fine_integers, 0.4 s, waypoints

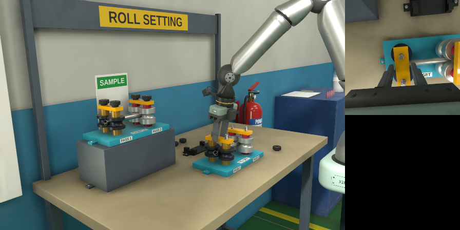R 237 -409 967, 0 -18 -98, -100 0 0, 40. Base. Camera 1135 193 1272, -72 -66 -20, -67 74 -3
23675,-40922,96703,21279,-21237,1856,3957,0,0,0

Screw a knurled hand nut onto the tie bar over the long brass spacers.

23305,-41258,99203,21266,-21305,1870,3957,-49,0,0
